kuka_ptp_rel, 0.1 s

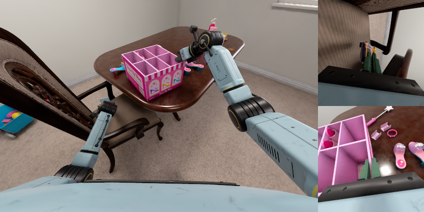R joints 57 11 -27 71 -138 70 -11, 685 -96 910, 63 45 -64, 59 -81 1, 7. L joints 14 9 -7 86 -27 -61 -48, 554 358 653, 63 47 -62, 57 25 78, 3. Torso joints 168. Camera 98 1 1196, 64 1 -77, 2 -100 0

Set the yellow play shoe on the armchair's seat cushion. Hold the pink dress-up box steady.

R: GRIP(4.2)
L: PTP_REL {A1 1.80, A2 -1.10, A3 0.83, A4 -5.11, A5 -3.89, A6 1.56, A7 4.68}
L: GRIP(4.2)
